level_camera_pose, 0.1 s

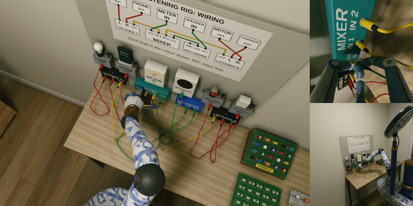R -76 1173 524, 6 62 78, -49 70 -52, 1, tips 0 -2 126, 11 2 134, -11 4 134. Base. Camera 1282, 1 93 38, 100 -1 0
R481793381506562578451570448001t500500500i500500500m500500500 B500500500

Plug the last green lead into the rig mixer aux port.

R481790378506562578451570448000t500501501i484495488m516494488
